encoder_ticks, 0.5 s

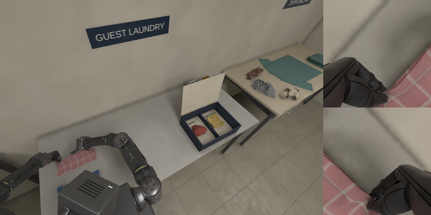R joints 81 -1 -106 60 62 -59 69, 599 71 45, -15 -2 -99, 98 9 -15, 0, tips 13 32 105, 18 44 106, 4 43 106, -10 38 102, -23 40 91. L joints 94 44 -123 84 72 -38 48, 599 258 46, -15 1 -99, -98 9 15, 0, tips 13 -31 105, 19 -42 106, 3 -40 106, -10 -38 102, -23 -39 92. Torso joints 723. Base. Camera -49 -157 1116, 54 -33 -77, -47 -88 5
2969,2041,845,2731,2755,1379,2828,0,13,32,105,18,44,106,4,43,106,-10,38,102,-23,40,91,3113,2549,645,3001,2871,1621,2599,0,13,-31,105,19,-42,106,3,-40,106,-10,-38,102,-23,-39,92,723,0,0,2048

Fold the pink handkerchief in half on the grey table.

2956,2025,850,2681,2763,1394,2797,0,14,45,100,17,36,103,4,38,104,-10,38,102,-23,40,92,3097,2530,652,2961,2896,1626,2573,0,13,-45,101,17,-35,103,3,-37,104,-10,-38,102,-24,-40,92,723,0,0,2048
